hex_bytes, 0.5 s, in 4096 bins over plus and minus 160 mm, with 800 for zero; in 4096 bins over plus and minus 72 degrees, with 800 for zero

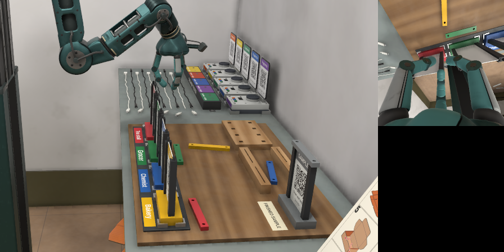R -34 417 1429, 0 100 1, -60 1 -80, 25, tips 0 -21 152, 18 10 152, -18 11 152. Base. Camera 633, 2 36 93, 100 -5 0

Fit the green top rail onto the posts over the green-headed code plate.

BF78C2C5C8D785CB8971E80069880292F8B68016CA8BE801800800800
